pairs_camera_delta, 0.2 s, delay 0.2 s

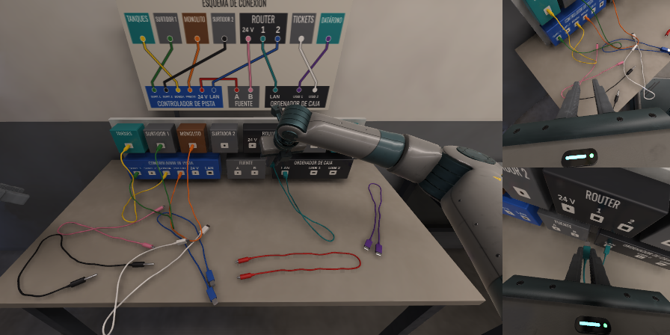R 74 -19 742, -11 33 94, 98 -12 16, 16. L -551 66 492, 32 39 86, 82 33 -46, 30. Base. Head 0 36. Camera 589, 0 -81 -59

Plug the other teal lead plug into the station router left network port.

R: position x=-5 y=-47 z=+9 rotation rx=+0.1 ry=+9.0 rz=+6.5 grip=-16 | L: position x=+0 y=+0 z=+0 rotation rx=+0.1 ry=-0.1 rz=-0.1 | base forward=+0 left=+0 turn_left=+0.0
